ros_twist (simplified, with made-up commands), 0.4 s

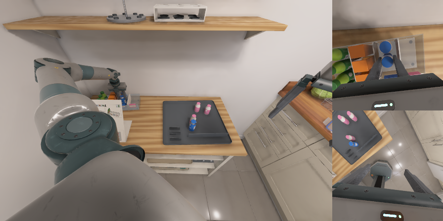R 515 -86 456, 0 0 -100, 0 -100 0, 128. L 366 855 79, 11 13 -99, 76 -65 0, 42. Base. Head 45 47. Camera 111 60 721, 48 48 -73, 71 -71 0

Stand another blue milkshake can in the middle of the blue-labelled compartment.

right_twist: {linear: {x: 0.000, y: 0.000, z: 0.000}, angular: {x: 0.00, y: 0.00, z: 0.00}}
right_gripper: {position: 0.128}
left_twist: {linear: {x: 0.000, y: 0.000, z: -0.001}, angular: {x: 0.00, y: 0.00, z: 0.00}}
left_gripper: {position: 0.053}
cmd_vel: {linear: {x: 0.000, y: 0.000}, angular: {z: 0.000}}
head: {pan: 0.00, tilt: 0.00}
